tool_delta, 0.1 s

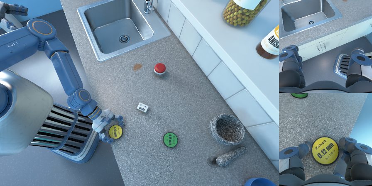R -131 649 78, 59 62 -51, -57 -12 -81, 61, tips 0 -42 116, 15 39 117, -15 43 117. L -632 480 614, 74 67 5, 7 0 -100, 115, tips 0 72 116, 15 -71 117, -15 -71 117. Camera 674, -2 92 38, 100 3 0

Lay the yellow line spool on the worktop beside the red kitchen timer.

R500500500500500500483t500508499i500495500m499491499 L500500500
